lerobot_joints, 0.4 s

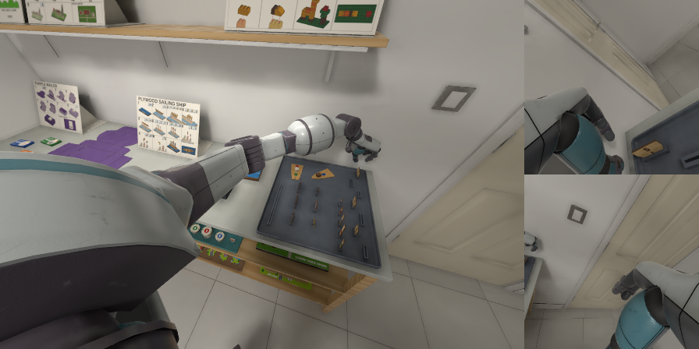R joints 109 56 -51 119 -108 102 -127, 648 -246 496, 0 0 -100, 100 0 0, 119, tips 21 -14 152, 30 130 154, 6 130 155. L joints 84 31 -55 60 71 -45 -38, 998 227 91, 31 7 -95, -65 74 -16, 14, tips 21 -34 154, 23 -82 155, 9 -54 93. Torso joints 474. Base. Head 48 44. Camera 175 61 640, 49 53 -69, 74 -68 0
{"right_j1.pos": 108.8, "right_j2.pos": 56.1, "right_j3.pos": -50.7, "right_j4.pos": 118.8, "right_j5.pos": -108.2, "right_j6.pos": 102.4, "right_j7.pos": -127.1, "right_grip.pos": 100, "right_thumb_x.pos": 21.3, "right_thumb_y.pos": -13.6, "right_thumb_z.pos": 151.9, "right_index_x.pos": 30.0, "right_index_y.pos": 129.6, "right_index_z.pos": 153.6, "right_middle_x.pos": 5.7, "right_middle_y.pos": 130.3, "right_middle_z.pos": 154.5, "left_j1.pos": 84.2, "left_j2.pos": 31.1, "left_j3.pos": -54.7, "left_j4.pos": 59.6, "left_j5.pos": 71.2, "left_j6.pos": -45.1, "left_j7.pos": -37.8, "left_grip.pos": 12, "left_thumb_x.pos": 21.5, "left_thumb_y.pos": -33.8, "left_thumb_z.pos": 153.6, "left_index_x.pos": 22.8, "left_index_y.pos": -82.5, "left_index_z.pos": 154.8, "left_middle_x.pos": 8.9, "left_middle_y.pos": -54.3, "left_middle_z.pos": 92.7, "t1.pos": 474.3, "forward.pos": 0.0, "left.pos": 0.0, "turn_left.pos": 0.0, "pan.pos": 47.5, "tilt.pos": 44.0}

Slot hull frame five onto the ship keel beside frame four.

{"right_j1.pos": 108.8, "right_j2.pos": 56.1, "right_j3.pos": -50.7, "right_j4.pos": 118.9, "right_j5.pos": -108.2, "right_j6.pos": 102.4, "right_j7.pos": -127.0, "right_grip.pos": 100, "right_thumb_x.pos": 21.2, "right_thumb_y.pos": -13.5, "right_thumb_z.pos": 151.9, "right_index_x.pos": 30.0, "right_index_y.pos": 129.5, "right_index_z.pos": 153.6, "right_middle_x.pos": 5.7, "right_middle_y.pos": 130.2, "right_middle_z.pos": 154.5, "left_j1.pos": 83.5, "left_j2.pos": 31.2, "left_j3.pos": -54.8, "left_j4.pos": 60.4, "left_j5.pos": 70.6, "left_j6.pos": -44.4, "left_j7.pos": -37.1, "left_grip.pos": 6, "left_thumb_x.pos": 21.5, "left_thumb_y.pos": -39.8, "left_thumb_z.pos": 153.6, "left_index_x.pos": 23.8, "left_index_y.pos": -77.5, "left_index_z.pos": 154.8, "left_middle_x.pos": 8.8, "left_middle_y.pos": -54.3, "left_middle_z.pos": 92.8, "t1.pos": 474.3, "forward.pos": 0.1, "left.pos": 0.2, "turn_left.pos": 0.0, "pan.pos": 47.5, "tilt.pos": 44.0}
